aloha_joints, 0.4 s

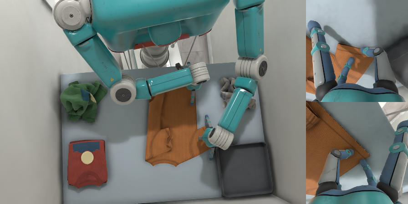R joints 54 -6 -74 83 50 -95 12, 270 105 813, -1 0 -100, 15 99 -1, 26, tips 0 -20 123, 96 0 109, 0 19 123, -92 0 112. L joints 51 15 -41 65 43 -94 -57, 521 128 813, 0 1 -100, 15 99 1, 25, tips 0 20 123, 92 0 112, 0 -19 123, -94 0 110. Torso joints 488. Base. Camera 456 -111 1932, -13 3 -99, 22 98 0
[0.887, 0.263, -0.721, 1.130, 0.754, -1.642, -0.992, 0.20, 0.000, 0.020, 0.123, 0.092, 0.000, 0.112, 0.000, -0.019, 0.123, -0.094, 0.000, 0.110, 0.951, -0.107, -1.290, 1.450, 0.867, -1.666, 0.211, 0.20, 0.000, -0.020, 0.123, 0.096, 0.000, 0.109, 0.000, 0.019, 0.123, -0.092, 0.000, 0.112, 0.488, 0.000, 0.000, 0.000]

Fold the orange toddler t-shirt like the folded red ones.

[0.887, 0.257, -0.724, 1.119, 0.752, -1.637, -0.992, 0.12, 0.000, 0.014, 0.123, 0.096, 0.000, 0.108, 0.000, -0.015, 0.123, -0.097, 0.000, 0.108, 0.945, -0.097, -1.293, 1.461, 0.865, -1.662, 0.211, 0.13, 0.000, -0.015, 0.123, 0.096, 0.000, 0.109, 0.000, 0.015, 0.123, -0.096, 0.000, 0.108, 0.488, 0.000, 0.000, 0.000]
